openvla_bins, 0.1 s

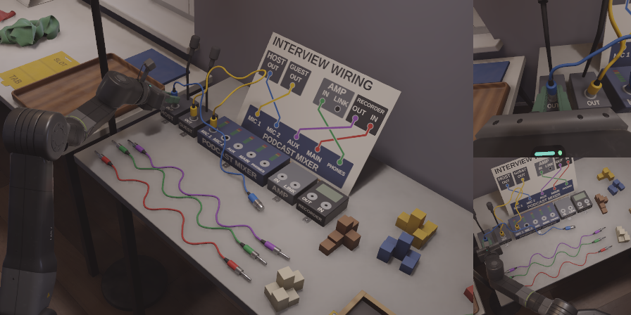R -191 -178 1593, 58 2 81, 71 47 -52, 18. Base. Camera 974, 4 -76 -65

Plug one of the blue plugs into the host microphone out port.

128 128 128 128 128 128 0 128 128 128
